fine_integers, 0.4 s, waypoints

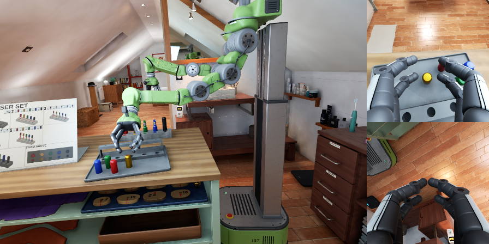R 646 -198 175, -1 -11 -99, 94 -33 3, 0, tips 18 -8 146, 18 8 147, -18 20 147, -18 -20 147. L 586 577 91, -5 74 -67, 100 7 0, 37, tips 18 26 147, 18 -27 147, -18 -26 147, -18 27 147. Base. Camera 284 1288 369, 10 -96 -25, -99 -9 -7
64586,-19782,17527,24984,17607,-1027,15,1842,-805,14626,1842,810,14657,-1842,1971,14696,-1842,-1973,14679,58562,57719,9074,-16585,-17744,-7443,3712,1839,2637,14683,1842,-2675,14692,-1842,-2629,14672,-1842,2660,14688,0,0,0

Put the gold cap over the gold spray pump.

64577,-19771,17530,24986,17609,-1025,11,1842,-793,14622,1842,803,14661,-1842,2015,14753,-1842,-1988,14673,58462,57887,7031,-16585,-17745,-7443,3702,1839,2627,14706,1842,-2654,14715,-1842,-2637,14666,-1842,2720,14757,7,-19,0
